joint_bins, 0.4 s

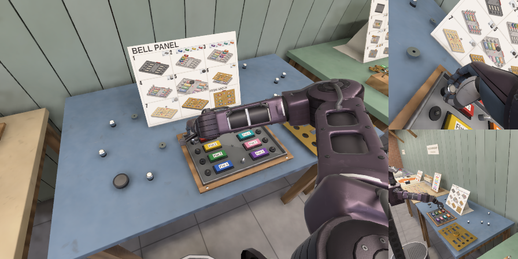R joints 83 52 -111 112 32 -58 85, 509 -177 33, 3 -2 -100, 100 0 3, 19, tips 13 23 104, 20 55 105, 5 55 105, -8 35 47, -18 35 43. Torso joints 693. Base. Camera 124 -31 561, 61 -24 -76, -36 -93 0

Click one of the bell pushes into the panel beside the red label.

137 131 131 129 148 128 116 33 128 133 128 128 123 128 128 124 128 128 128 134 129 126 134 128 128 128 128
